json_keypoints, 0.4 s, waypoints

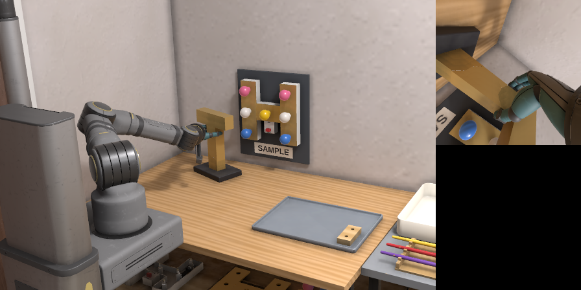R 689 174 153, 94 -28 -18, 29 96 2, 44, tips 11 9 104, 17 65 105, 3 66 105. Base. Camera -860 -980 759, 76 56 -32, 58 -81 -5
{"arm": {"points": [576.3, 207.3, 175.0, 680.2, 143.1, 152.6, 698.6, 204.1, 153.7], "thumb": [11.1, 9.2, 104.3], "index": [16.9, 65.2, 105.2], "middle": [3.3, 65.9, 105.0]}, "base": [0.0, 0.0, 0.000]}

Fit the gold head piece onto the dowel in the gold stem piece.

{"arm": {"points": [571.0, 209.1, 176.0, 672.7, 138.1, 153.3, 695.3, 212.6, 154.6], "thumb": [11.8, 0.1, 104.3], "index": [17.8, 76.2, 105.2], "middle": [3.2, 75.9, 105.0]}, "base": [0.1, 0.0, 0.000]}
